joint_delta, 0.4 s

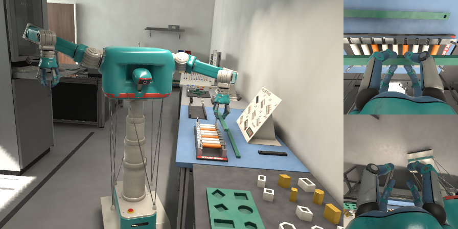R joints 66 117 -60 121 112 -86 -101, 303 -481 304, 1 -1 -100, -57 82 -1, 42, tips 0 -28 123, 28 0 123, 0 27 123, -28 0 123. L joints 49 65 -41 99 -102 98 64, 464 373 161, 0 1 -100, 91 42 1, 26, tips 0 19 122, 19 0 122, 0 -20 122, -20 0 122. Torso joints 481. Base. Camera 1729 -327 559, -91 30 -27, 30 95 6

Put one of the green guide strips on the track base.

R500503500502501501500501t500500500i500500500m500500500r500500500 L476505497505489479493485t500484492i477500487m497522488r525500486 B502500499
